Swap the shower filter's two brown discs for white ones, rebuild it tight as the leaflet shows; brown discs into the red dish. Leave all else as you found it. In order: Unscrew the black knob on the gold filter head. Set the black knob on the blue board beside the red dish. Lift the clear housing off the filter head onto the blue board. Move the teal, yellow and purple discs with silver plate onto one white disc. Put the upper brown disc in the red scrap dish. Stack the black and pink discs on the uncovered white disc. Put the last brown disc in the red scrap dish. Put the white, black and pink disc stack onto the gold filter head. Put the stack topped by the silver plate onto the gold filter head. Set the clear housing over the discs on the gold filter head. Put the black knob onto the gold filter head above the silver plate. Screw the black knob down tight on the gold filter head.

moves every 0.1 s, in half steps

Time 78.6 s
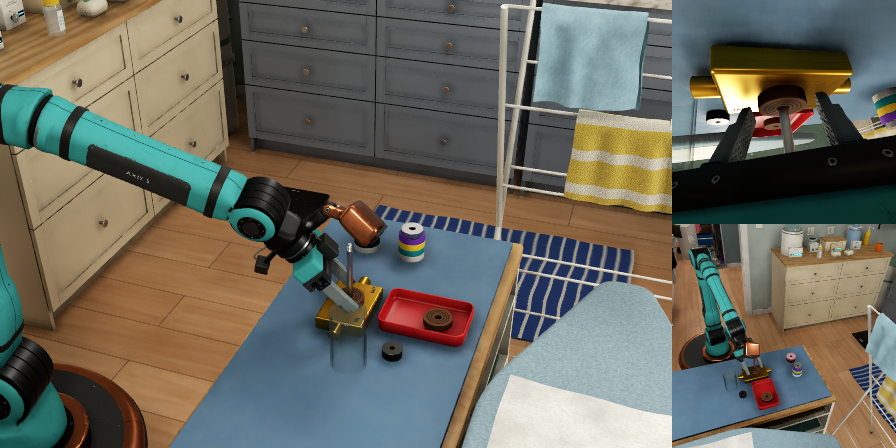C532 R503721551564577502497500600066

hold
hold
R498498501500500500460
R498498501500500500460
R498496499500500500460
R498496499500500500490
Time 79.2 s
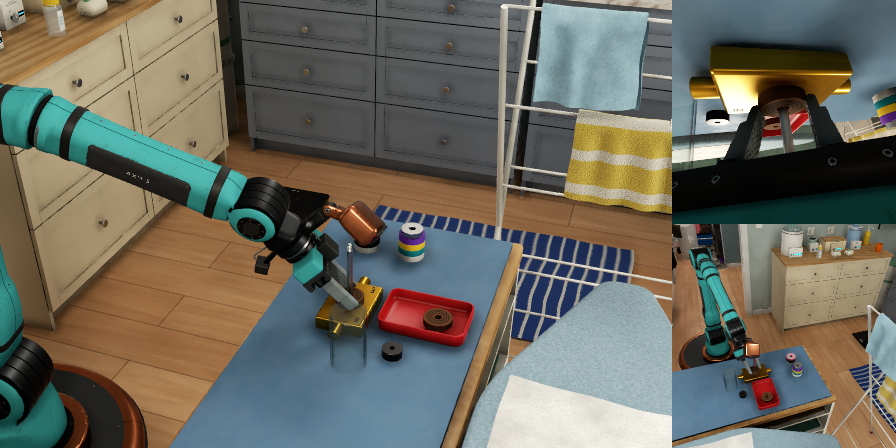C532 R503721551564577502497500600045

R498496499500500500490
R498498501500500500490
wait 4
R500484500
R500466500
R498434499
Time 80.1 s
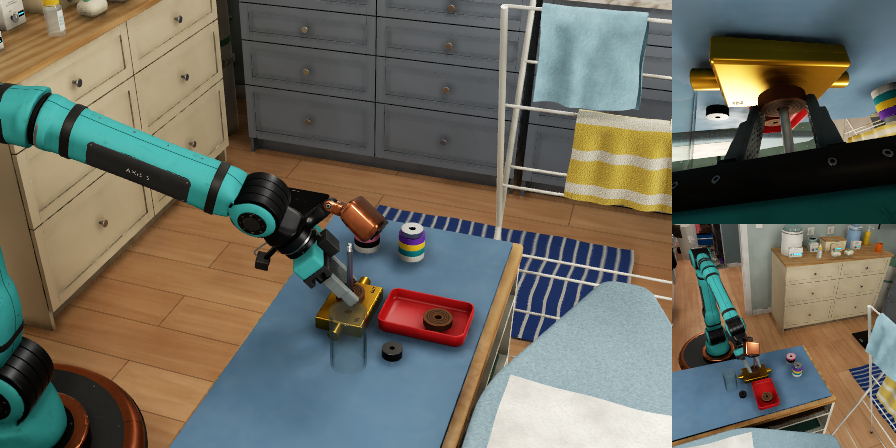C532 R503718551564577502497500600045

R498408501
R498384501501500498500
R498376499
R498380499
R500392500
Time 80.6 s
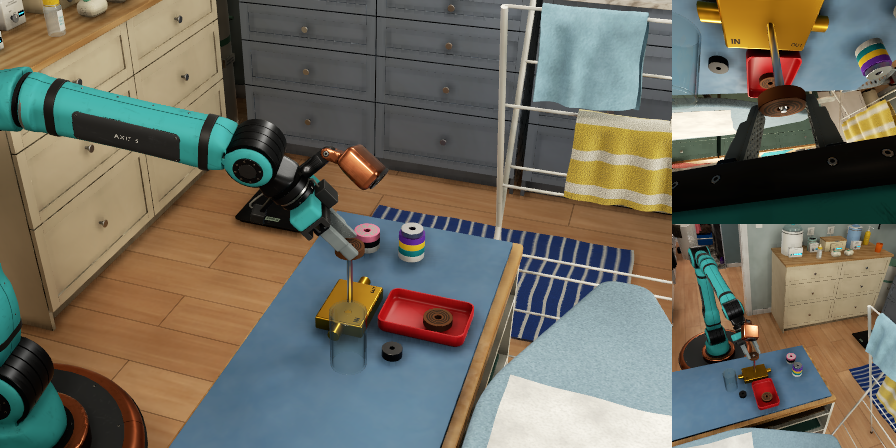C532 R503693551564576502497500600045

R509424498500502500500
R522458496500504500500
R539508492500508500500
R557546491500510500500
R567576489500512500500
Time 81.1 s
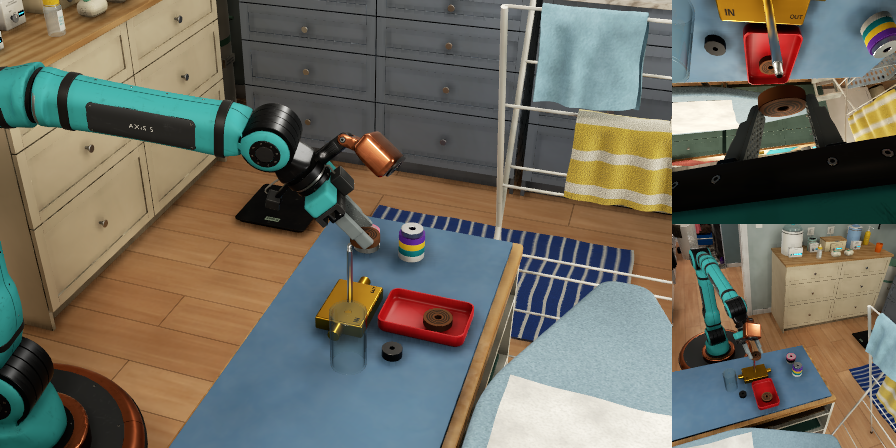C532 R509689550564577500501500600045

R574590489501514498500
R567596489501512498500
R557592491500512500500
R535572493
R518548497498504499500
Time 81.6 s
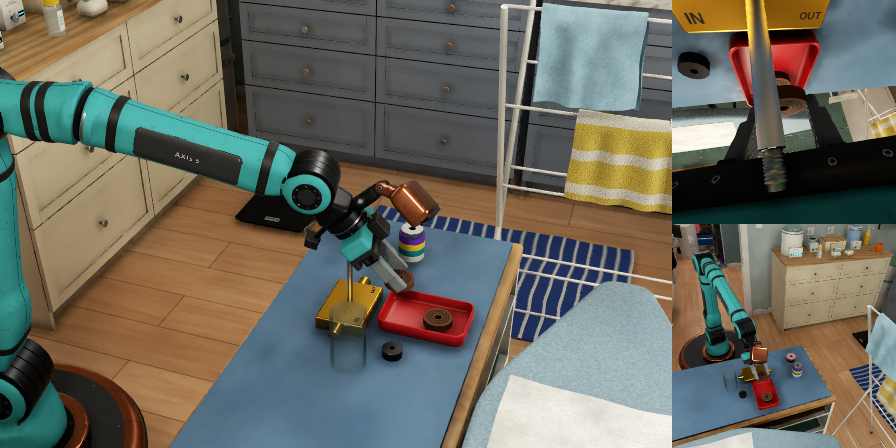C532 R524711548564577494510499599045

R504524499
hold
hold
hold
R498502501500500494500
R498500501
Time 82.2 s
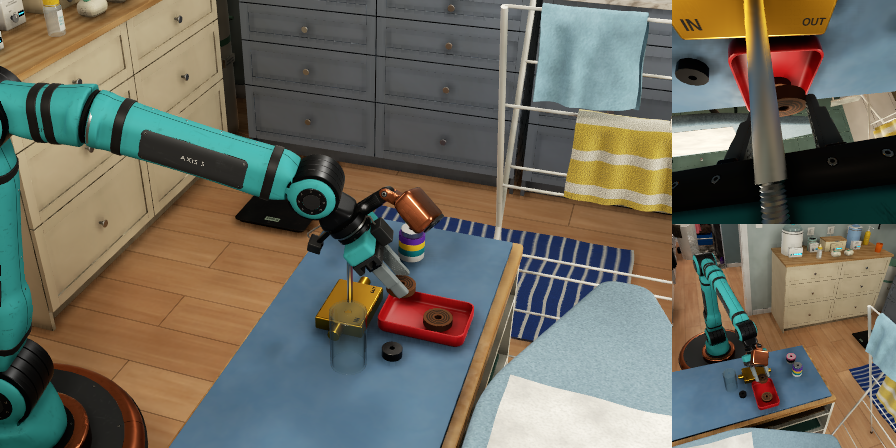C532 R525713548562578494510499599045

hold
R498498499
R502488499500502494500
R507476498500506494500
R511458497499510496500
R515450498498516499500
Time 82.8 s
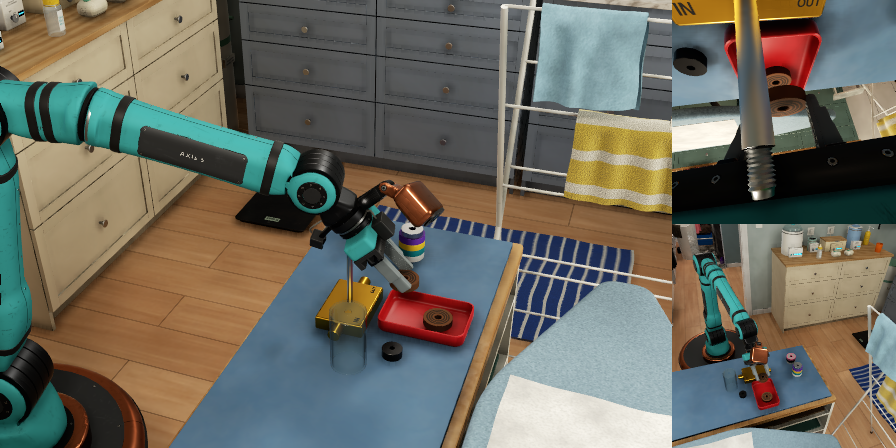C532 R526710547564576492513499599045

R513454499498530499500
R508468502500544500500
R501482502500554500500
R499490504500558500500
R497494503498560501500
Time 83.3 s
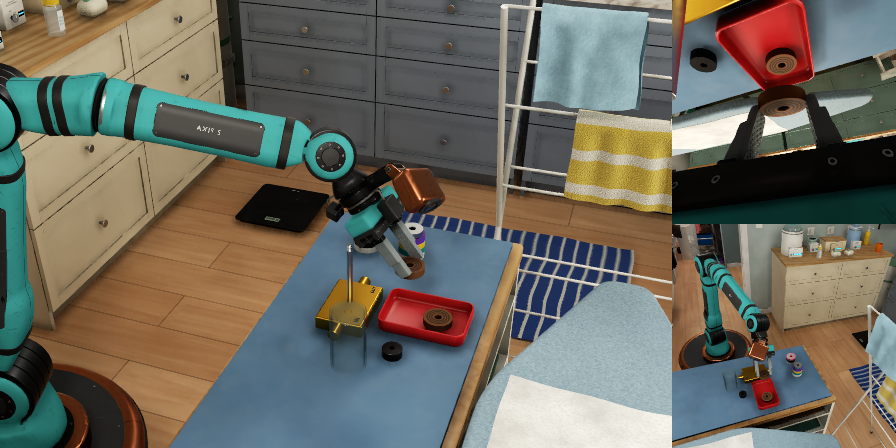C532 R528703547557577470549499587045

R495496505498562501500
R493498504498562501500
R493506504500560500500
R491524504500548500500
R489544501500534500500
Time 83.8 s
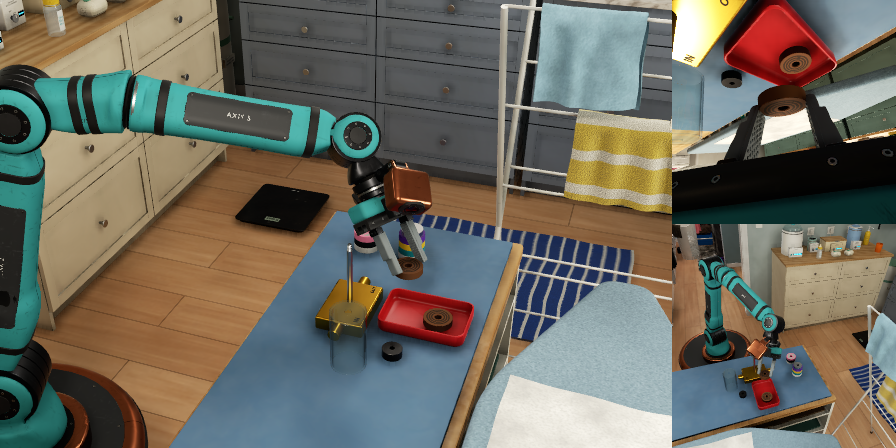C532 R527705548540576449579499561045

R490550499499520502500
R492542498
R496524499
R498510499
hold
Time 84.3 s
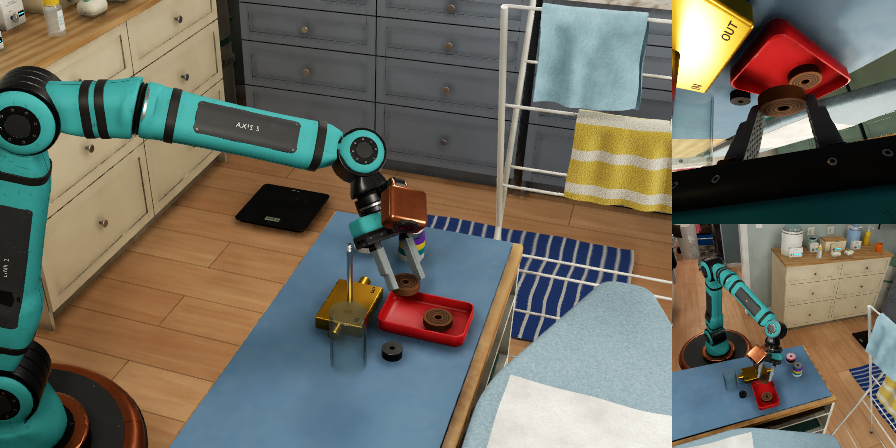C532 R526713548534577446584500554045

hold
hold
R499504498
R500514494
R503534490
R506548487
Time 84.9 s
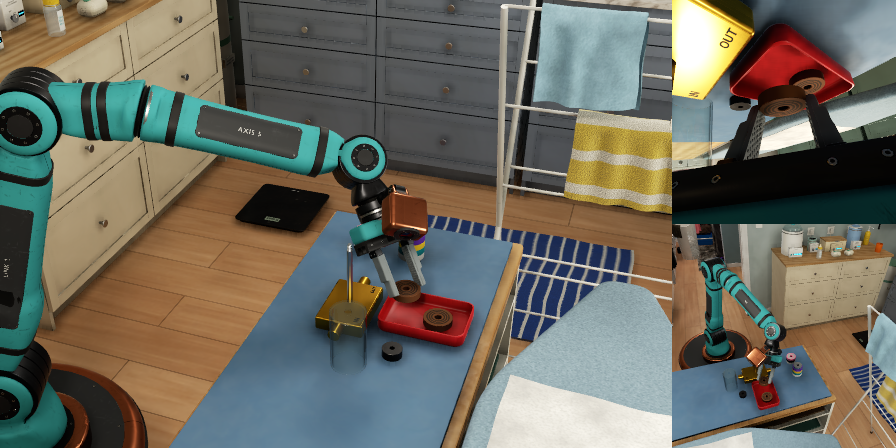C532 R527717547534577446584500553045

R505552491
R502546494
R499534498
R498524499
R498512499
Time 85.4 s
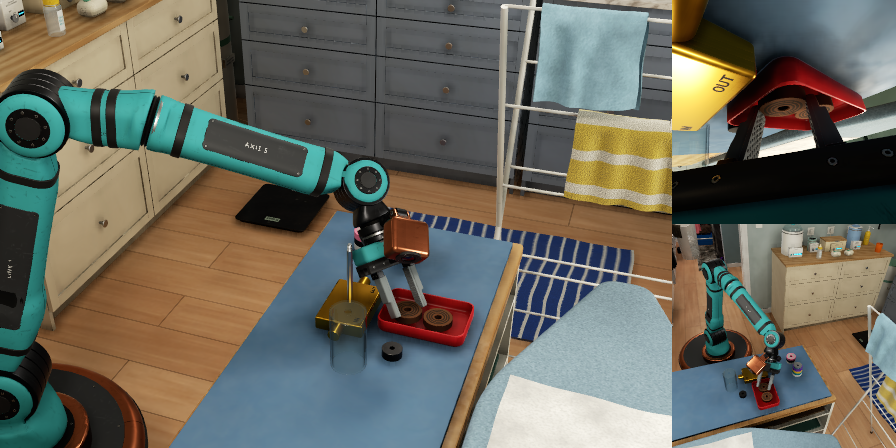C532 R527726546534577446584500554045

R499504502500498500510
R498498499500500500507
R498498499
hold
hold
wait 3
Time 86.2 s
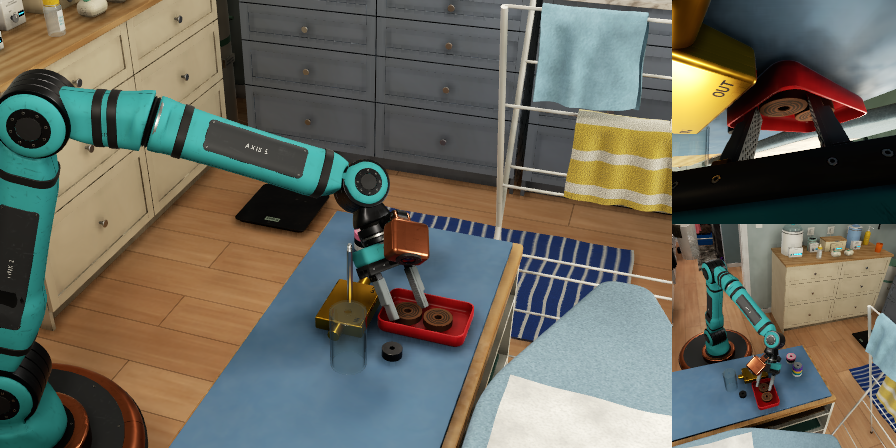C532 R527727546534577446584500554052

R496486505
R492472512500496500500
R483454531500488500500
R474446551500476500500
R466450572501464498500
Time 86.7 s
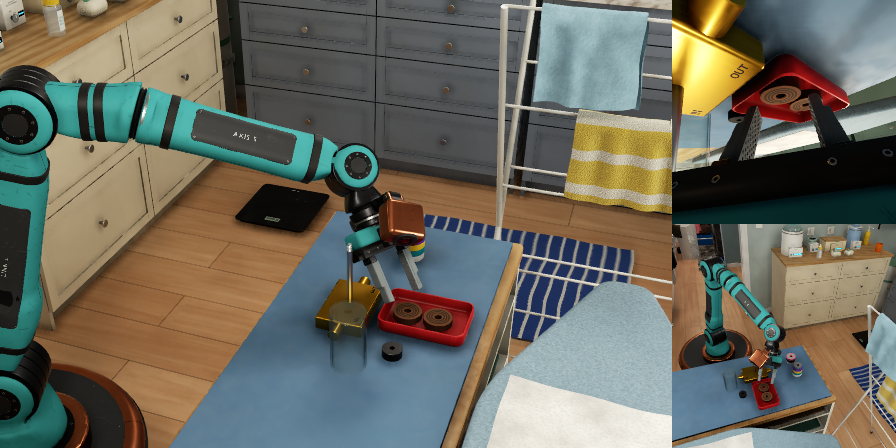C532 R525721551538577448581500559052

R463460583501456498500
R462470587500452500500
R461474589500452500500
R461478591500450500500
R458482592502450501514
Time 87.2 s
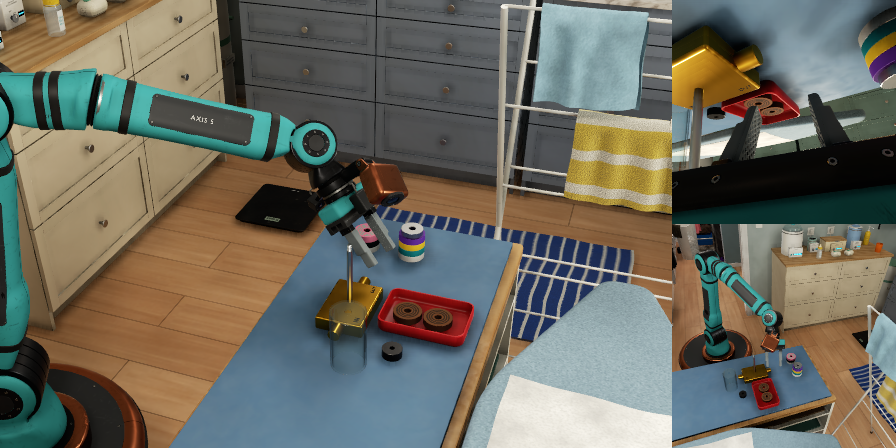C532 R516713572555576466551501586052

R459486590502450501500
R458492592502450499500
R456500592502450499500
R456504594502450499500
R459510590502452501500
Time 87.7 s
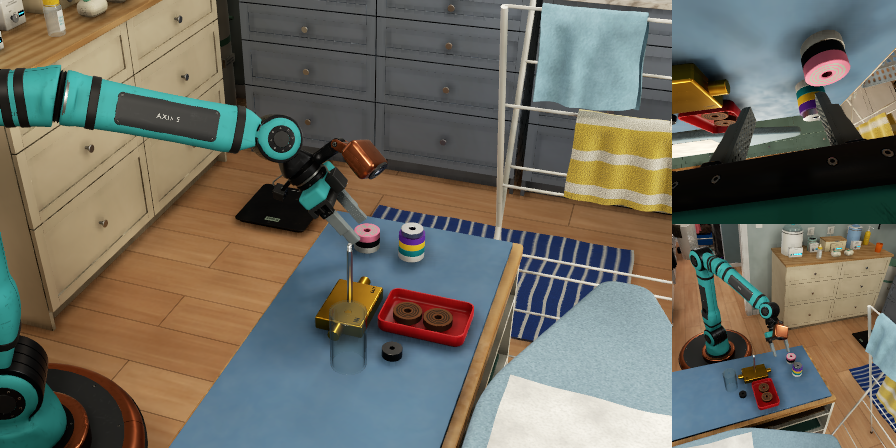C532 R506713593564576490515500599066

R467514584502456501500
R483520562502468501500
R496520536502480501500
R502514515
hold
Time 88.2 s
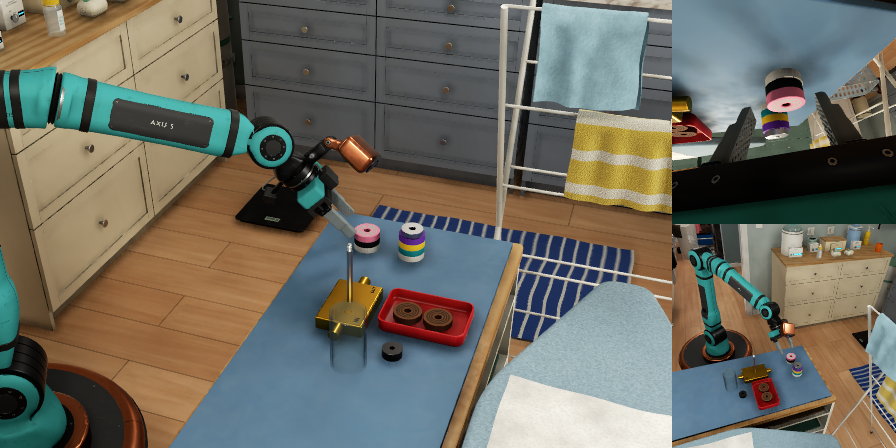C532 R503717603564576502496500600066

hold
R498498499
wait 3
R504502499
R511510499
R523524500
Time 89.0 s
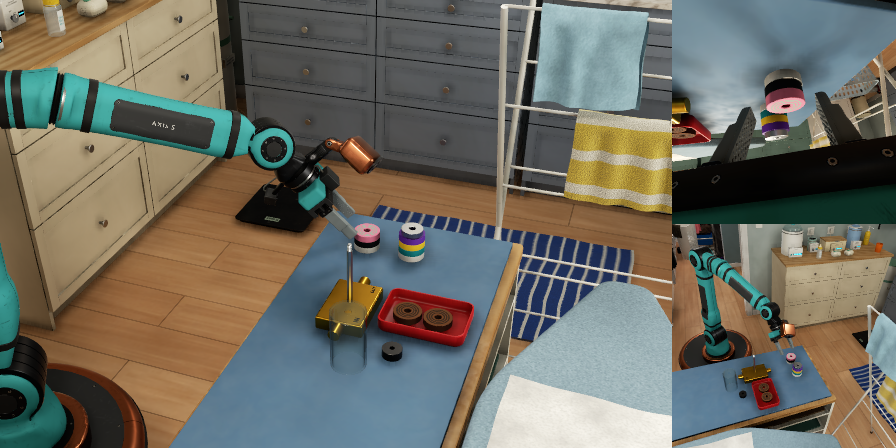C532 R504718603564576503496500600066

R531536500
R535540501
R531536500
R523528500
R515518498
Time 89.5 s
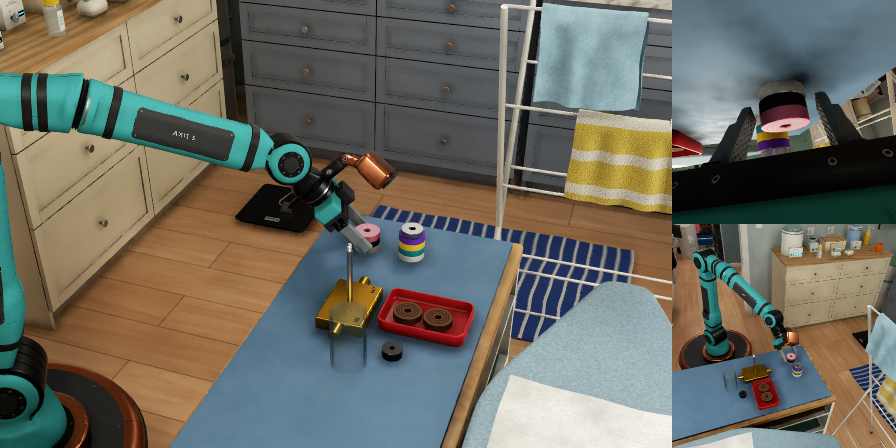C532 R511726604564577503496500600066

R507510498
R502502499
hold
hold
R498498499500500500460
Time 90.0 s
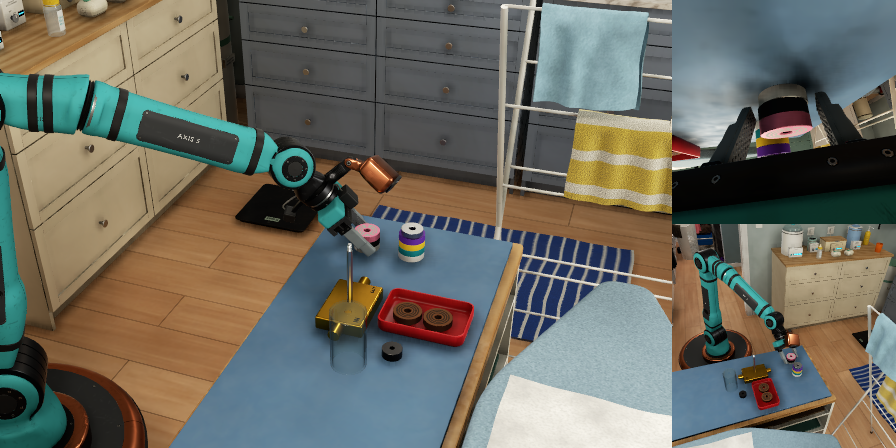C532 R512728603564576503496500600066

R498498499500500500460
R498498499500500500460
R499496498500500500490
R499496498500500500490
R498496499500500500490
R498498499
hold
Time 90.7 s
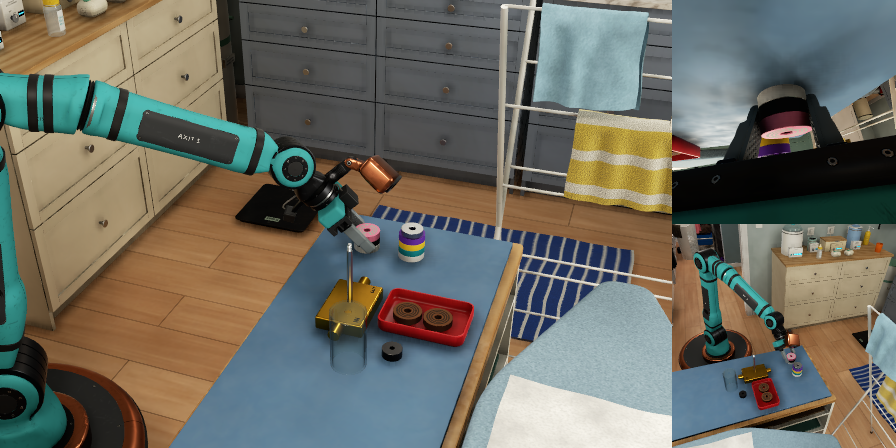C532 R512728603564577503496500600046

hold
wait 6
R499484498
R497468495
R496438484
R491416471
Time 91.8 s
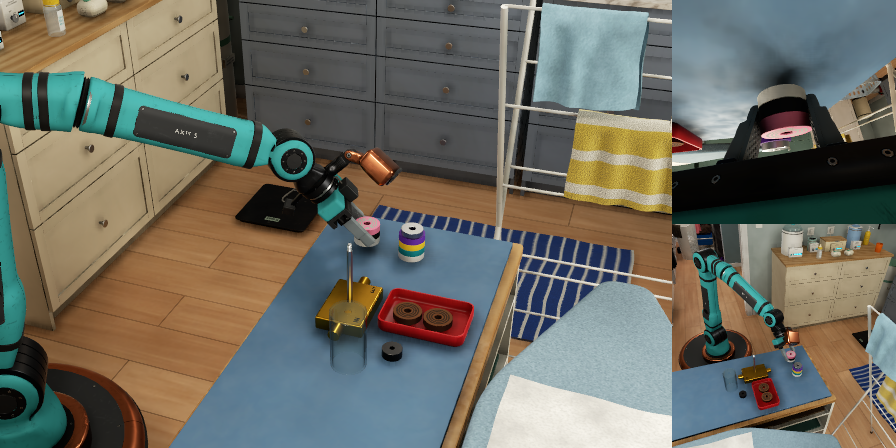C532 R512721602564577503496500600046

R489400449
R484398431
R482402416
R481408410
R479414403
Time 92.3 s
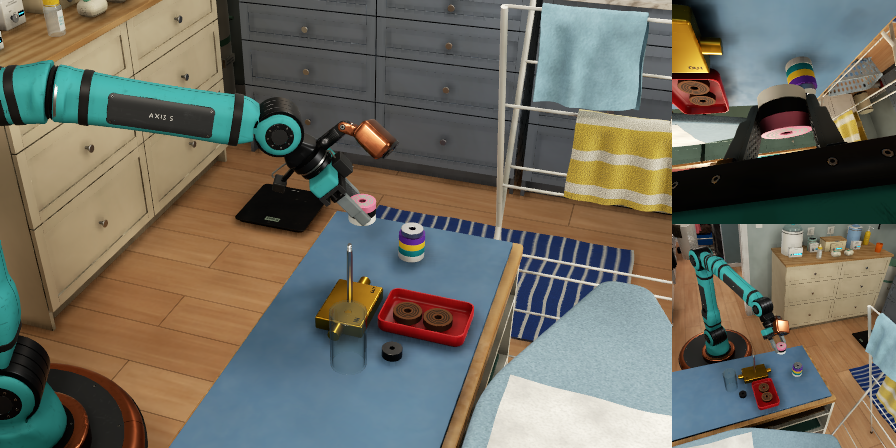C532 R509700585564577503496499600046

R479424397
R477436388
R476452383
R477470386498502499500
R477484394
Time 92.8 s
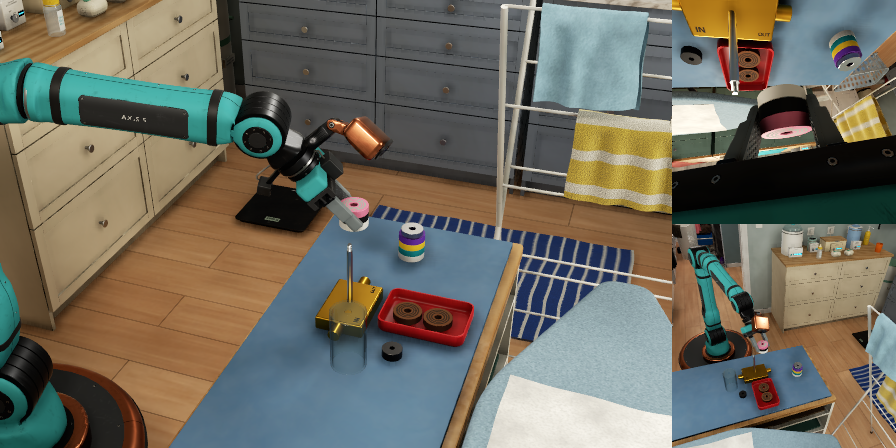C532 R505689560564577503496500600046

R483494419
R486500444
R493502473
hold
hold
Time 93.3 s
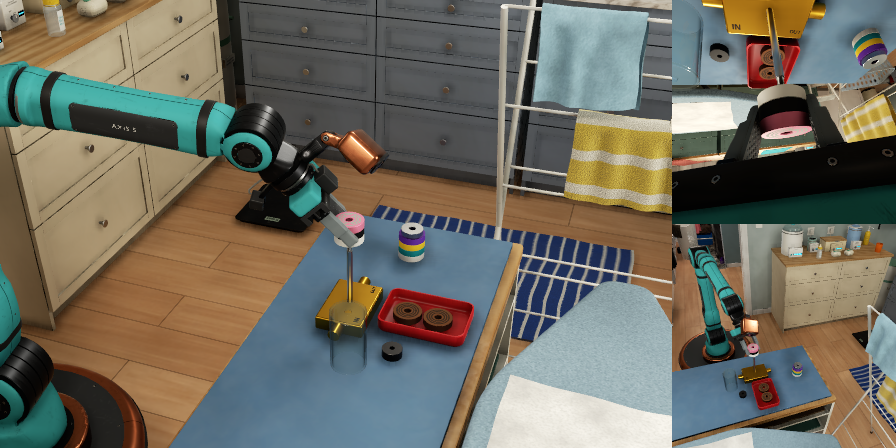C532 R503689551564577502497500600046

hold
hold
R498506501
R499514502
R499524502
R499528502
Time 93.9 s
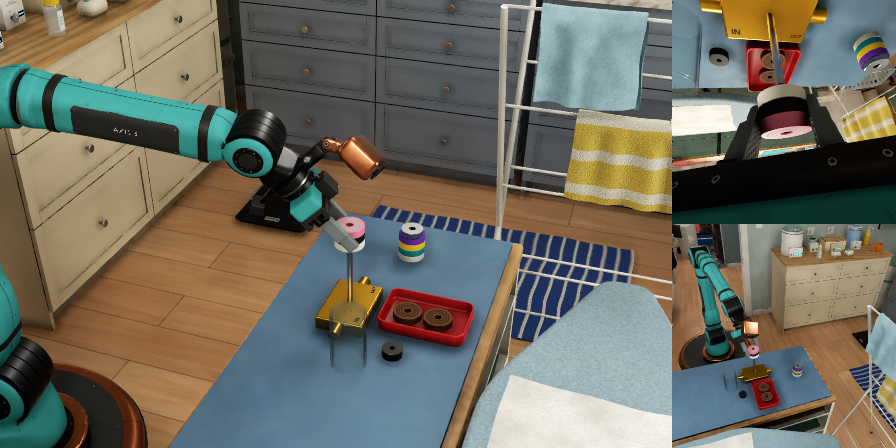C532 R503691551564577502497500600046

R498534501
R498542501
R498556501
R498568499
R498578499
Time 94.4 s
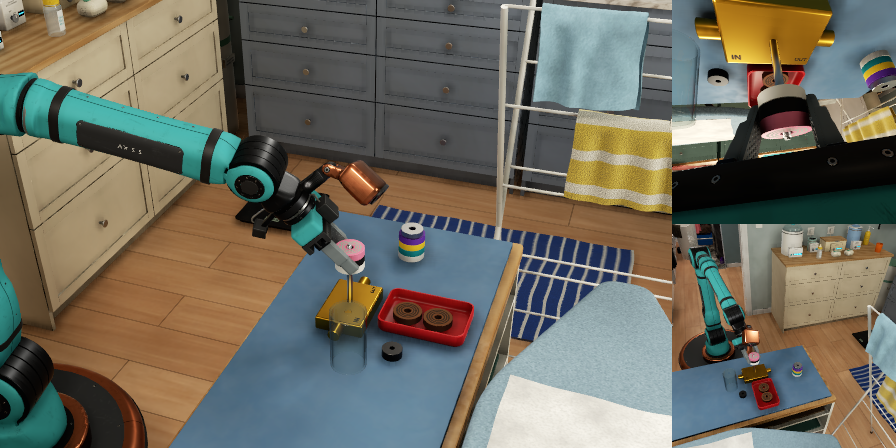C532 R503703551564576502497500600046

R498578499
R498572501
R498564501
R496550501
R498534501
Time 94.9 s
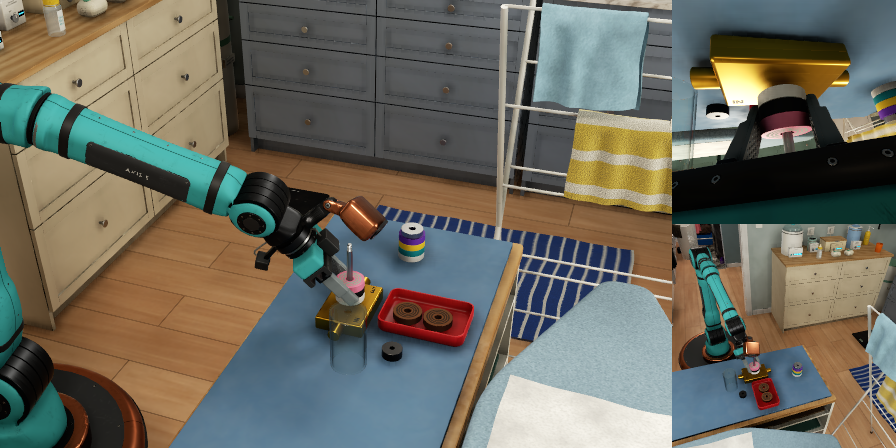C532 R503720551564577502497500600046

R498516501
R498506501500500500520
hold
R498498499
hold
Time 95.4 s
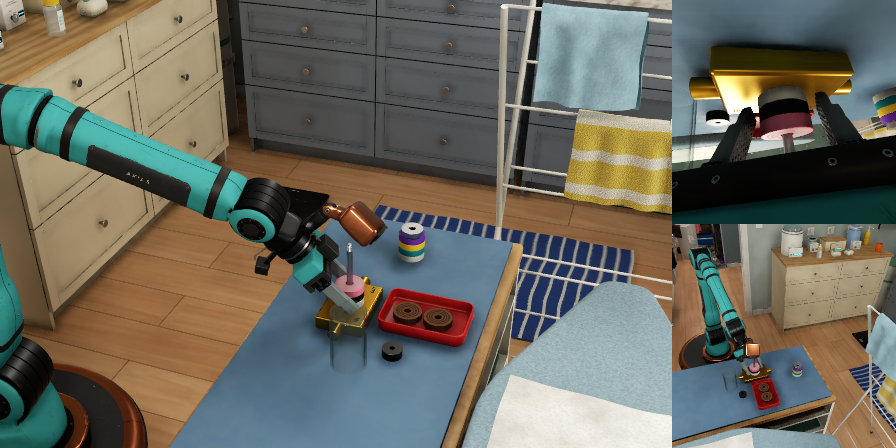C532 R503721551564577502497500600066

hold
hold
R492490500
R481478501
R465456501
R451438505
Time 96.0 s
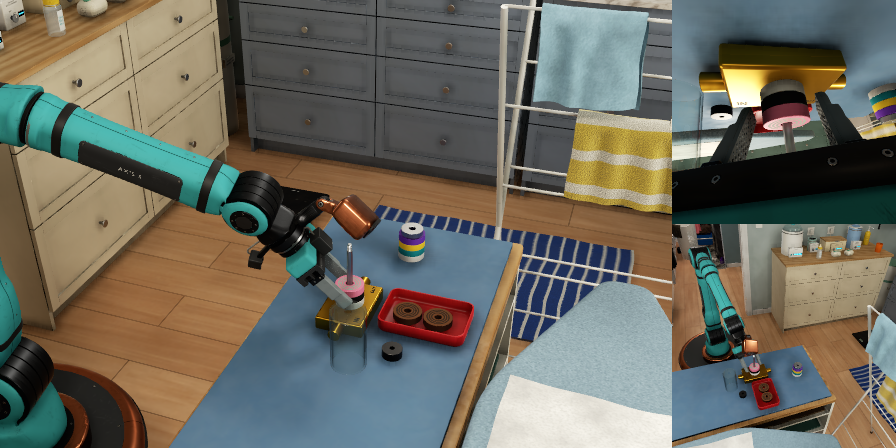C532 R499717551564576502497500600066

R449434519
R456444538
R482468566
R507490587
R532506602
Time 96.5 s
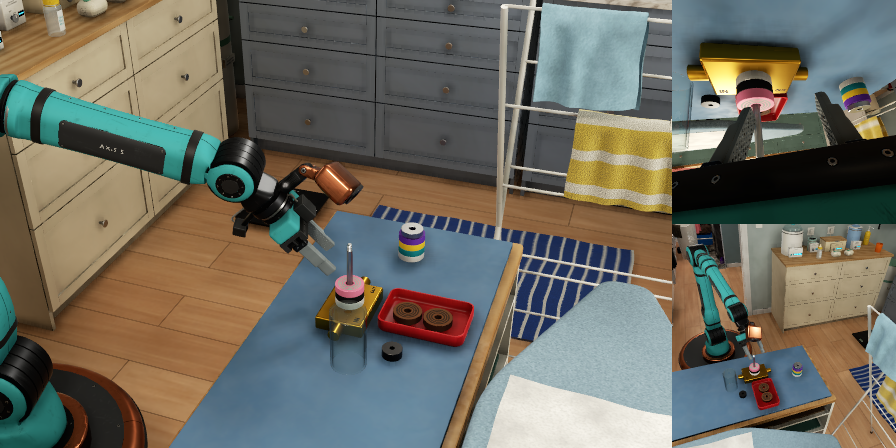C532 R494709563564577502497501600066

R550514603
R564516599
R574516593
R582512587
R585512582
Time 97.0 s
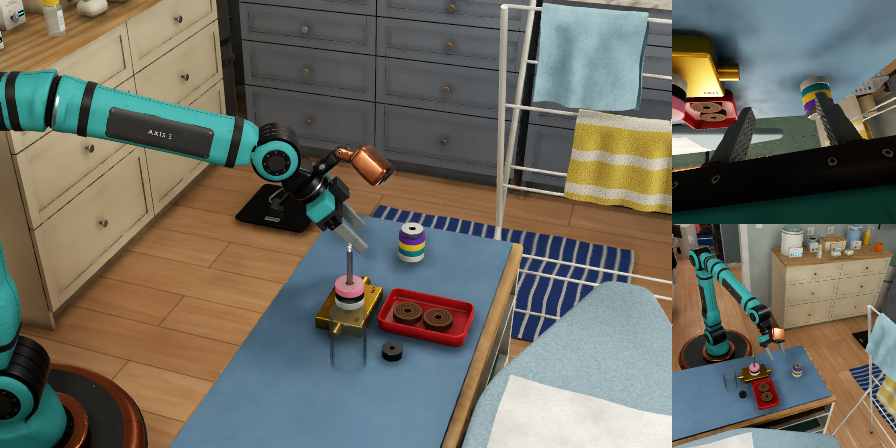C532 R510712585564577501497501600066

R584514571
R577518560
R557518541
R535518522
R515510506
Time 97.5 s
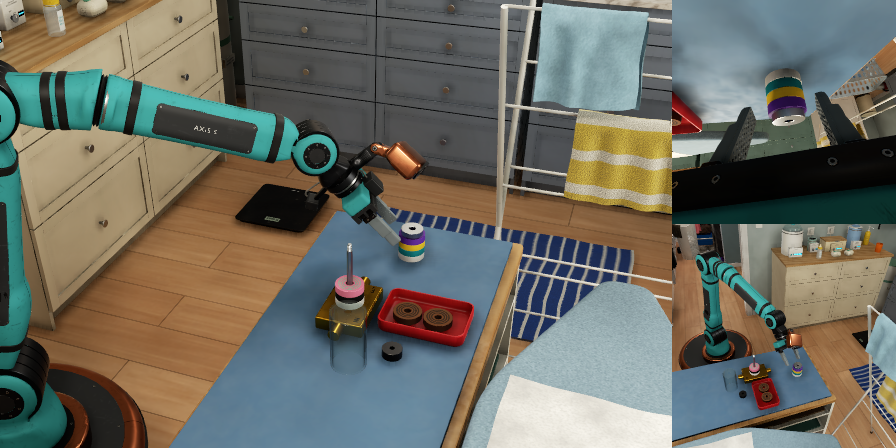C532 R524717595564577502497500600066

hold
hold
hold
R504504499
R513510499
R523524498
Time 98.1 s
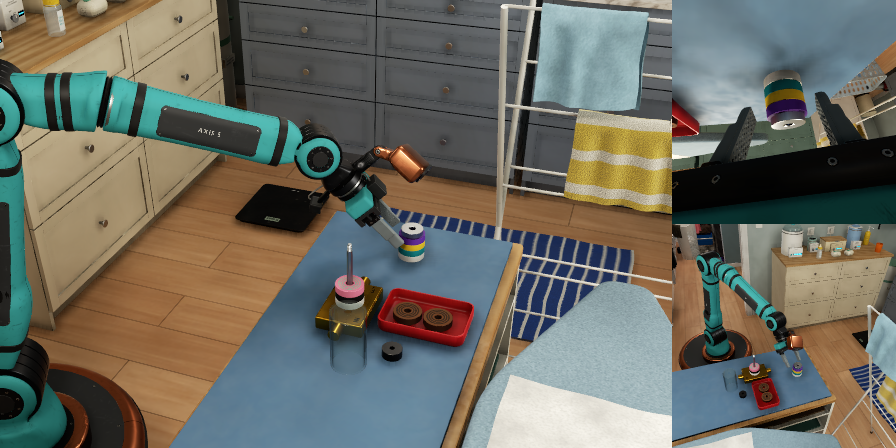C532 R526718596564577502497500600066

R532534498
R534538499
R531536500
R523528500
R516518500
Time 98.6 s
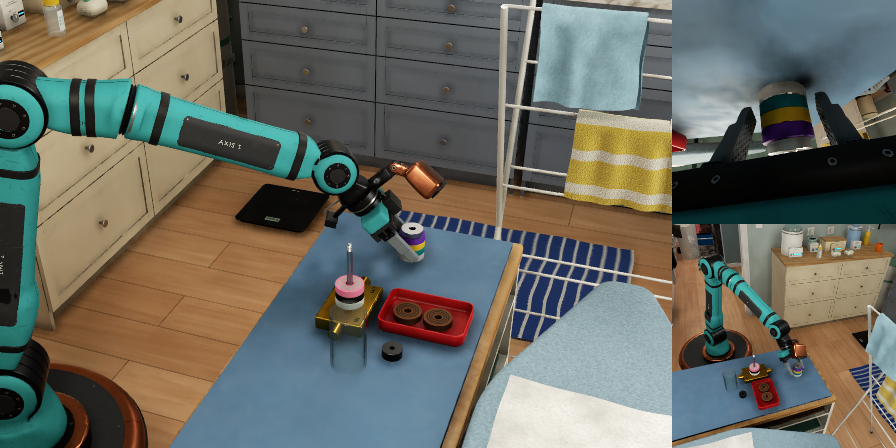C532 R533727596564577502497500600066

R508508500
hold
hold
R498496499502500501460
R498498499502500501460
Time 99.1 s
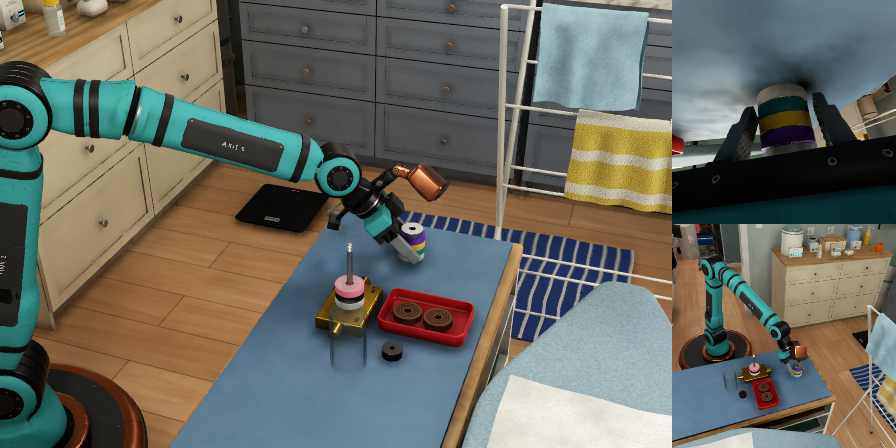C532 R534728596564577502497500600049

R498498499500500500460
R498498499500500500490
R498498499500500500490
R498498499500500500490
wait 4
R498486499
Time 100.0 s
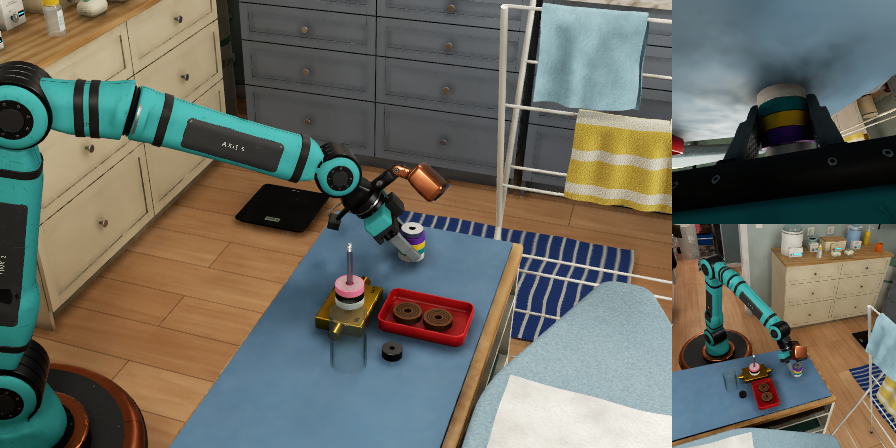C532 R534728596564577502497500600046

R497468497
R488440484
R474418466
R458410443
R446412425
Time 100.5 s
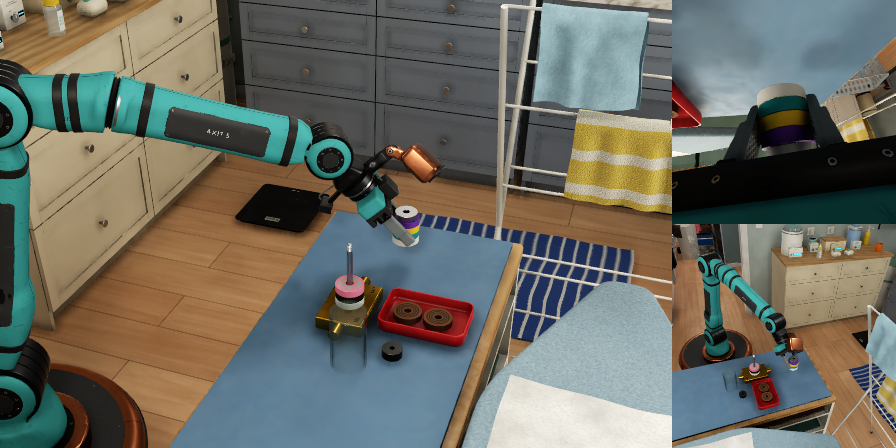C532 R529713589564577502497500600046

R439420413
R436424410
R436426408
R434428407
R434428407500500500500
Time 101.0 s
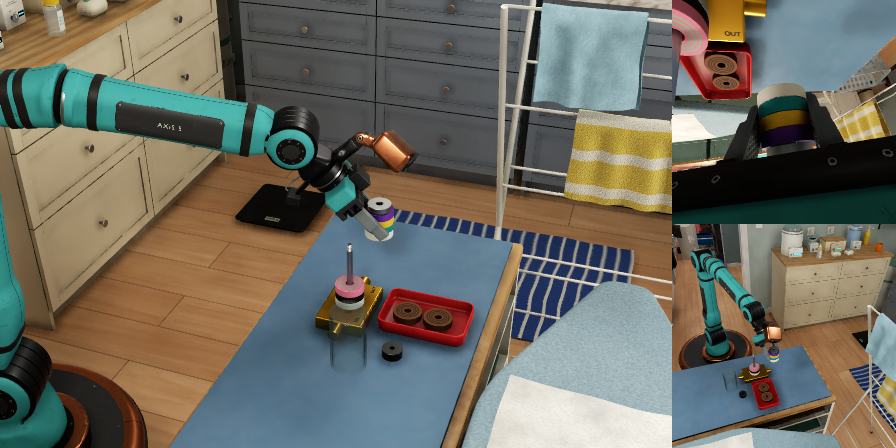C532 R515697568564577503497499600046

R436430410
R440440415
R448458426
R462482448
R477502469
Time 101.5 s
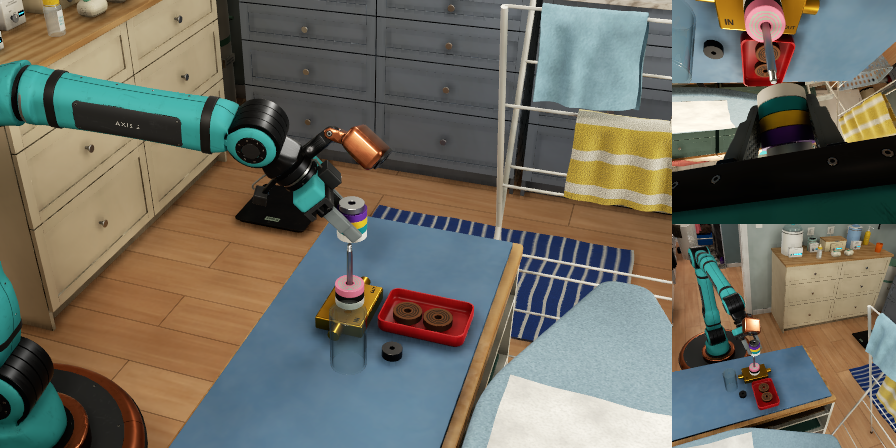C532 R504688552564577503496499600046

R491510489
R495504496
hold
hold
hold
R498504501
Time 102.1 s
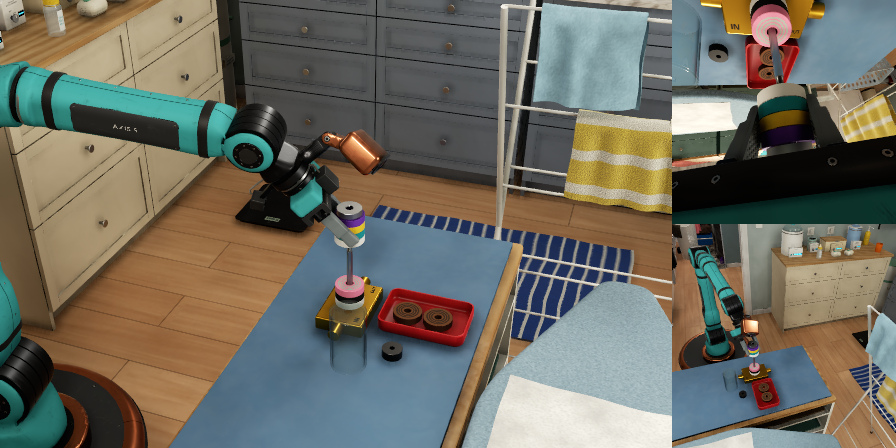C532 R503689551564577503496500600046

R498512501
R498522501
R498526499
R498532499
R498536499
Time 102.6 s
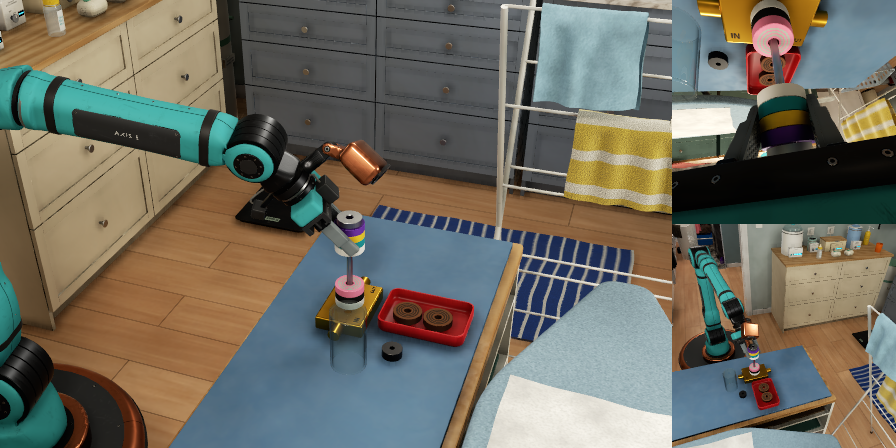C532 R504694551564577503496500600046

R498550501
R498560501
R498562501
R498556501
R498544499
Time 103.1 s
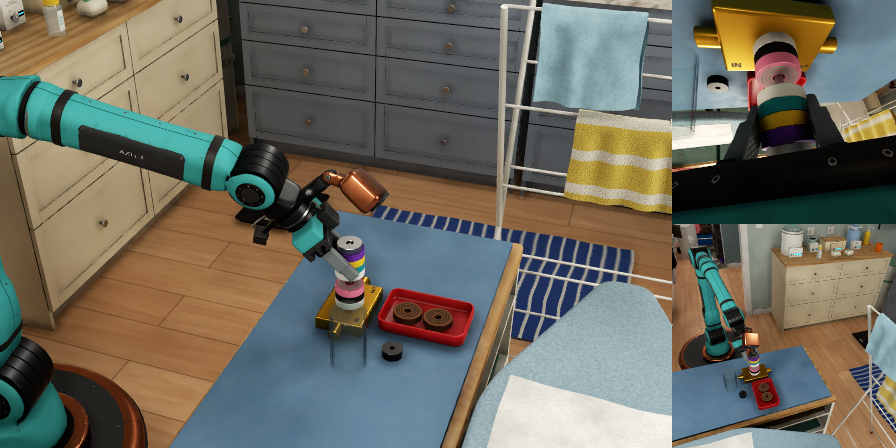C532 R503707551564577503497500600046

R498530499
R498516499
R498504501500500500520
hold
hold
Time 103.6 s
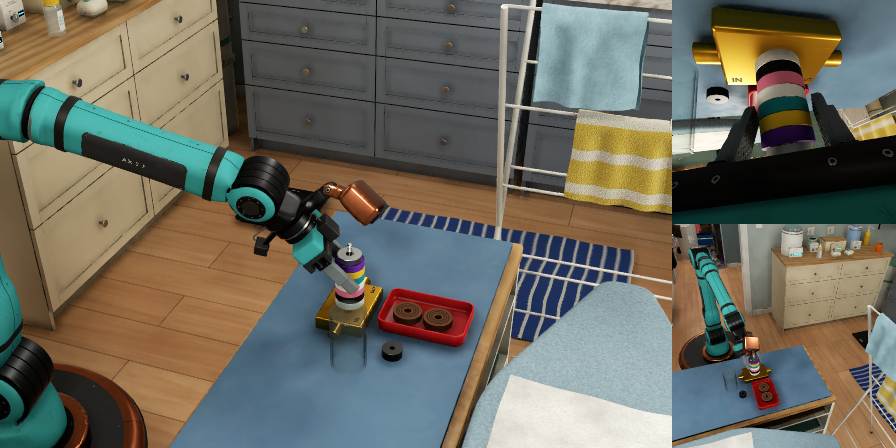C532 R503711551564577503496500600058

hold
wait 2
R490488499
R480474499
R457450497
R440432492499500504500
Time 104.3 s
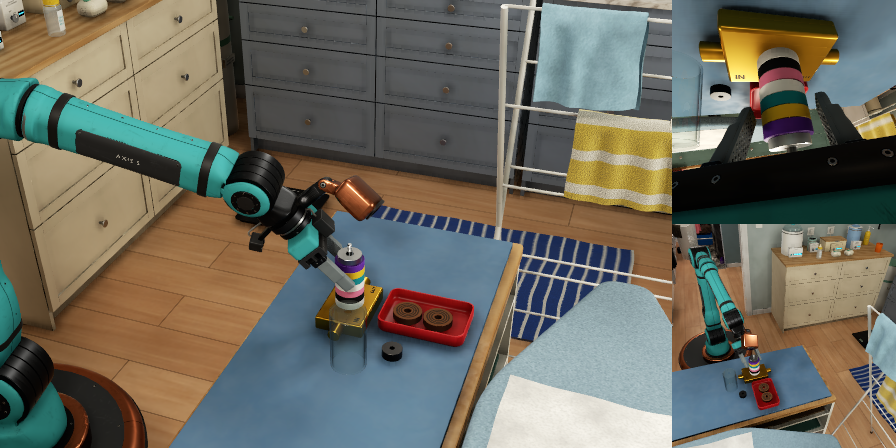C532 R501708551564577503496500600066

R430426475499500512500
R436436453497500524500
R454462433499500535500
R476482423499500541500
R497496420500500546500
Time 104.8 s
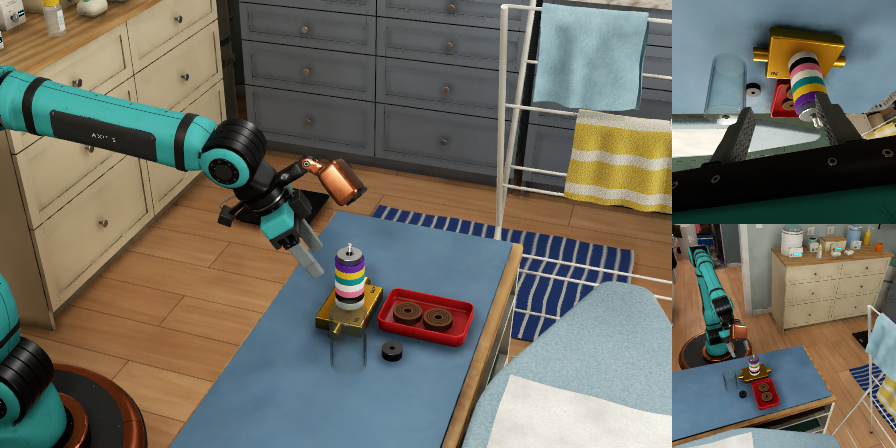C532 R489696540549587502496500600066

R514498425499500548512
R530498429499500548500
R541498434497500547500
R548500439498500545500
R548506445499500543500
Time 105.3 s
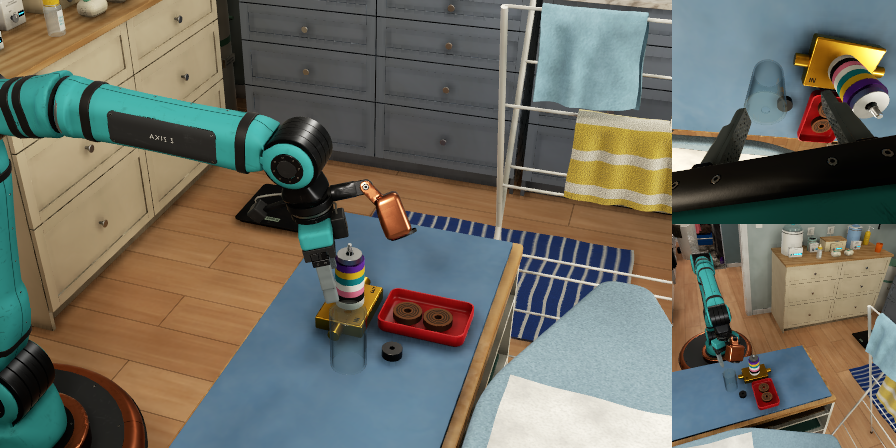C532 R495696524516599501496500600078

R538514459499500533500
R521520475499500520500
R507514489
hold
hold
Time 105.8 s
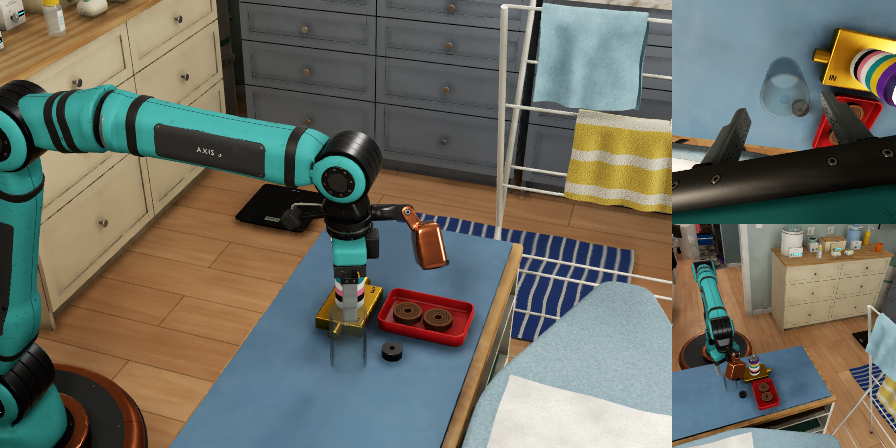C532 R501699518500600500496500600078

hold
hold
hold
R499498504
R498498506
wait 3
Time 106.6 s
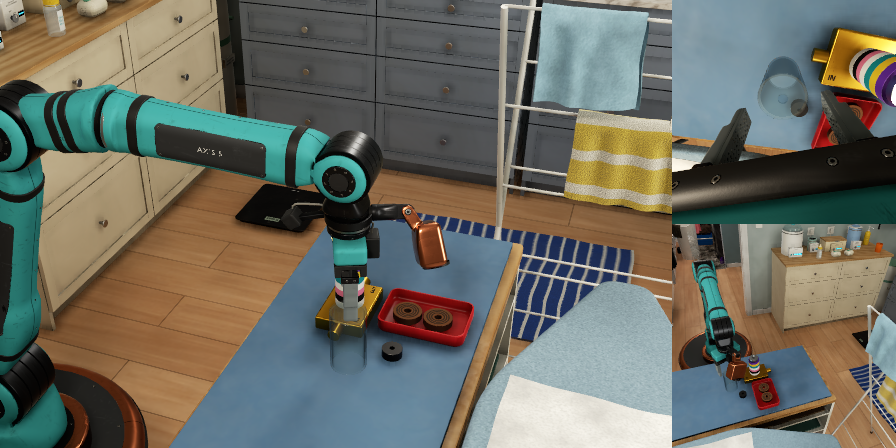C532 R501699519500600500496500600078

R498508501
R496522501
R496540501
R496548501
R498546501
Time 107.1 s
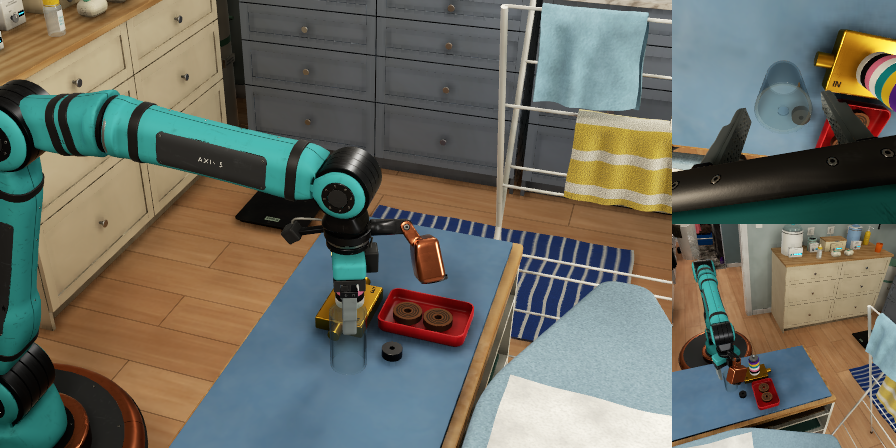C532 R501707519500600500496500600078

R498534501
R498518501
hold
hold
R499498502500500500460
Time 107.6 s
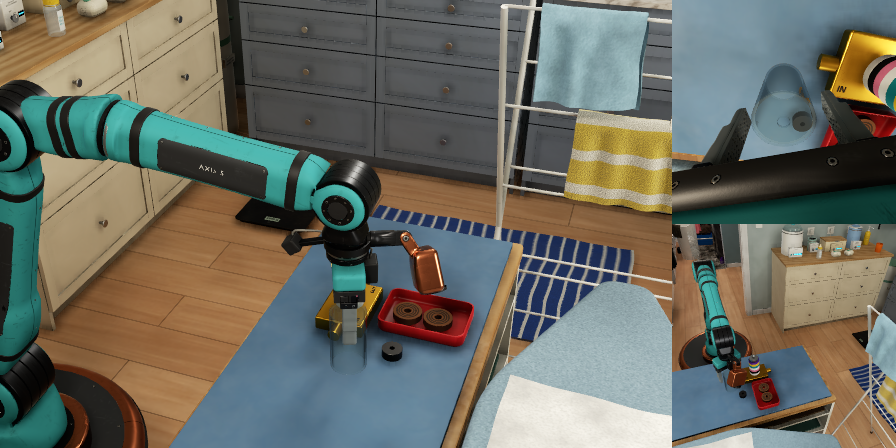C532 R501711518500600500496500600078

R499498502500500500460
R499498502500500500460
R498496501500500500490
R498496501500500500490
R498496501500500500490
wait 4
R498484501
R499466504498502499500
